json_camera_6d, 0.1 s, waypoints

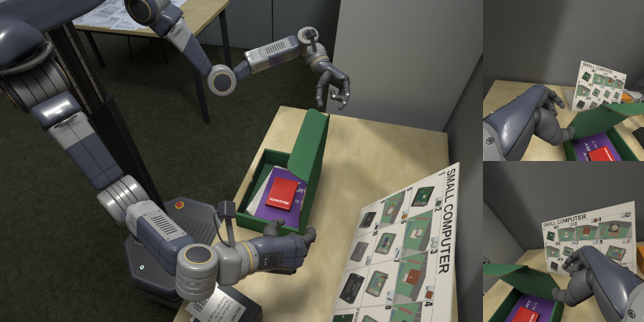R 110 136 640, 37 -23 90, 93 17 -33, 27, tips 15 18 124, 15 76 125, 6 44 74, -10 40 66, -22 39 59. L 263 -165 904, -23 96 -14, -93 -18 33, 26, tips 15 -18 124, 15 -76 125, 7 -43 74, -10 -40 66, -22 -39 59. Base. Camera 786, -9 -68 -73
{"right": {"position": [0.110, 0.136, 0.640], "rotation": [0.079, -0.957, -0.278, 0.927, 0.173, -0.333], "gripper": 0.027, "thumb": [0.015, 0.018, 0.124], "index": [0.015, 0.076, 0.125], "middle": [0.006, 0.044, 0.074], "ring": [-0.010, 0.040, 0.066], "little": [-0.022, 0.039, 0.059]}, "left": {"position": [0.263, -0.165, 0.904], "rotation": [-0.293, -0.208, -0.933, -0.927, -0.176, 0.331], "gripper": 0.026, "thumb": [0.015, -0.018, 0.124], "index": [0.015, -0.076, 0.125], "middle": [0.007, -0.043, 0.074], "ring": [-0.010, -0.040, 0.066], "little": [-0.022, -0.039, 0.059]}, "base": [0.000, 0.000, 0.000]}

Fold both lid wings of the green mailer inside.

{"right": {"position": [0.123, 0.128, 0.658], "rotation": [0.064, -0.960, -0.271, 0.923, 0.160, -0.350], "gripper": 0.022, "thumb": [0.015, 0.019, 0.124], "index": [0.015, 0.075, 0.125], "middle": [0.006, 0.044, 0.075], "ring": [-0.010, 0.041, 0.066], "little": [-0.021, 0.039, 0.059]}, "left": {"position": [0.260, -0.144, 0.896], "rotation": [-0.314, -0.215, -0.925, -0.924, -0.155, 0.349], "gripper": 0.021, "thumb": [0.015, -0.019, 0.124], "index": [0.015, -0.075, 0.125], "middle": [0.006, -0.043, 0.074], "ring": [-0.011, -0.040, 0.066], "little": [-0.021, -0.039, 0.059]}, "base": [0.000, 0.000, 0.000]}
